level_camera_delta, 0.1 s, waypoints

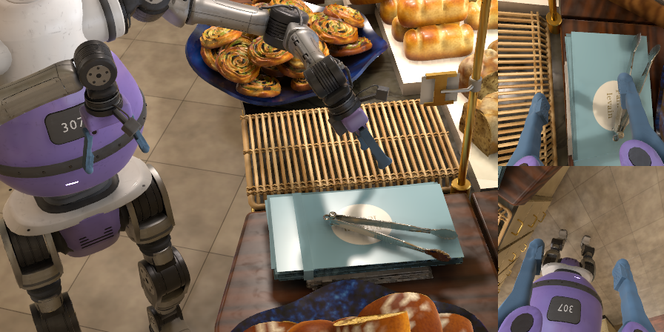R -325 1019 1216, 0 100 0, -89 0 -46, 100. L 193 1168 1361, 49 85 -18, 22 -32 -92, 100. Camera 1324, -4 66 75, 100 7 0

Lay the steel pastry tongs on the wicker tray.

R500500500 L497500470508517490500
